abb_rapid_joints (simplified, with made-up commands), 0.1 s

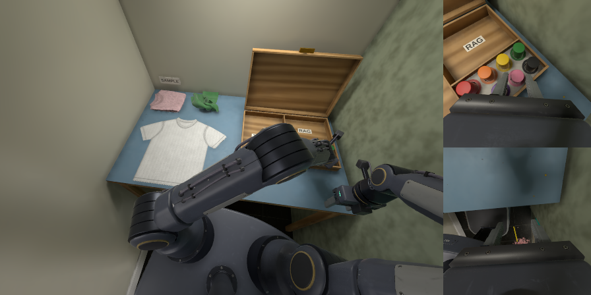R joints 1 3 -18 131 -27 43 -9, 290 -321 122, 0 0 -100, 15 -99 0, 60. L joints -61 74 -22 73 -13 13 30, 513 -289 79, 53 -38 -76, -58 -81 0, 38. Torso joints 465. Base. Head 17 57. Camera 39 18 706, 52 16 -84, 29 -96 0
T_ROB_R: MoveAbsJ [1.3,2.6,-18.4,130.6,-26.7,43.3,-9.5], v10, fine, tool0;
T_ROB_R: g_MoveTo 59.7;
T_ROB_L: MoveAbsJ [-61.2,73.7,-21.7,72.6,-13.4,12.6,30.0], v10, fine, tool0;
T_ROB_L: g_MoveTo 37.8;
Set_torso [465.1];
Set_base [0.0,0.0,0.0];
Set_head [17.1,57.0];

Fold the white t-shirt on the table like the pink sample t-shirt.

T_ROB_R: MoveAbsJ [1.2,2.6,-18.4,130.6,-26.7,43.3,-9.4], v10, fine, tool0;
T_ROB_L: MoveAbsJ [-62.0,67.3,-21.0,78.6,-13.8,14.6,28.6], v300, fine, tool0;
T_ROB_L: g_MoveTo 40.8;
